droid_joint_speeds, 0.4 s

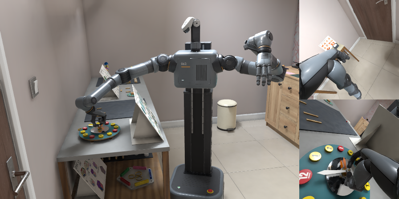R joints 42 70 -49 53 100 -110 -156, 437 -573 55, 0 0 -100, -82 57 0, 4, tips 17 31 107, 25 57 109, 6 45 63, -14 43 56. L joints 13 75 24 128 77 -99 34, 477 374 391, 0 0 -100, -100 0 0, 96, tips 17 13 122, 29 -106 123, 6 -107 125, -18 -107 121. Torso joints 660. Base. Camera 1896 229 736, -91 -28 -30, -28 96 -5

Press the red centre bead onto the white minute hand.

[0.00, 0.00, 0.00, 0.00, 0.00, 0.00, 0.00, 0.88, 0.000, -0.010, 0.001, 0.003, 0.020, 0.001, 0.000, -0.003, 0.024, 0.000, -0.003, 0.017, 0.00, 0.00, 0.00, 0.00, 0.00, 0.00, 0.00, 0.00, 0.000, 0.000, 0.000, 0.000, 0.000, 0.000, 0.000, 0.000, 0.000, 0.000, 0.000, 0.000, 0.001, 0.000, 0.000, 0.000]
